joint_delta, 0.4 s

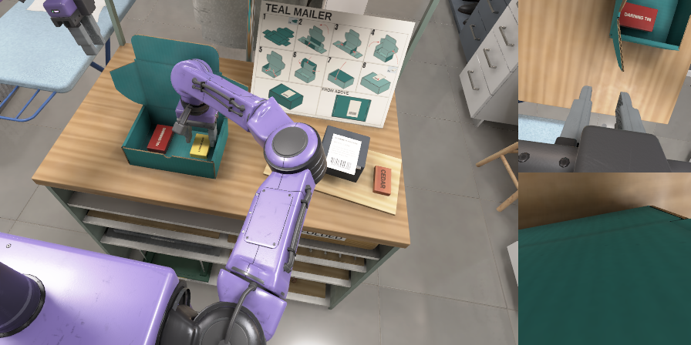R joints 103 15 69 74 -45 -93 80, 567 -45 42, 0 0 -100, 3 -100 0, 56. L joints 114 29 80 54 -22 -124 -18, 622 213 252, 1 -18 -98, -100 -3 0, 30. Torso joints 663. Camera 13 -270 749, 56 6 -83, 18 -98 6

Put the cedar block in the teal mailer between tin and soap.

R575611535583564400440531 L500499500500500500500500
